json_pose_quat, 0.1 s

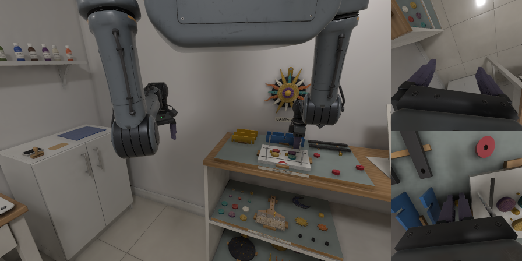R 419 -465 31, 0 0 -100, -86 50 1, 14. L 359 200 148, 0 0 -100, -50 87 0, 94. Base. Camera -425 118 456, 94 -8 -33, -9 -99 -4
{"right": {"position": [0.419, -0.465, 0.031], "rotation": [0.001, 0.499, -0.867, -0.003], "gripper": 0.014}, "left": {"position": [0.359, 0.200, 0.148], "rotation": [0.002, 0.258, -0.966, 0.000], "gripper": 0.094}, "base": [0.000, 0.000, 0.000]}

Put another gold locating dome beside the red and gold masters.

{"right": {"position": [0.419, -0.465, 0.032], "rotation": [0.001, 0.499, -0.867, -0.002], "gripper": 0.000}}
